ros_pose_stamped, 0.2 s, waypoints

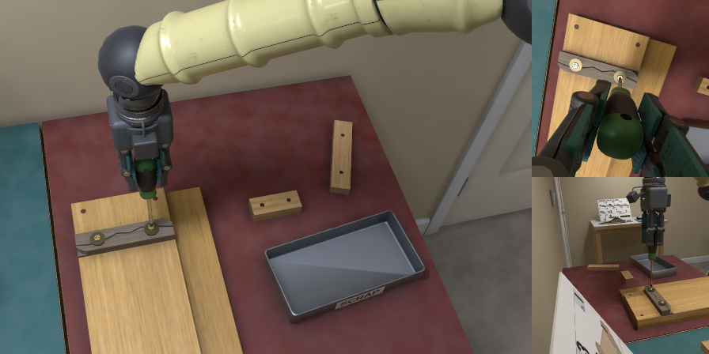R 808 14 232, 2 -1 -100, -43 -90 0, 31. Base. Camera 274 316 1099, 39 -41 -82, -64 -77 8
pose: {position: {x: 0.8080, y: 0.0138, z: 0.2324}, orientation: {x: 0.975, y: -0.221, z: 0.011, w: 0.003}}
gripper: {position: 0.0309}
base: {forward: 0.0000, left: 0.0000, turn_left: 0.000}

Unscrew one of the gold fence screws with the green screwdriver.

pose: {position: {x: 0.8081, y: 0.0126, z: 0.2281}, orientation: {x: 1.000, y: 0.017, z: 0.002, w: -0.003}}
gripper: {position: 0.0000}
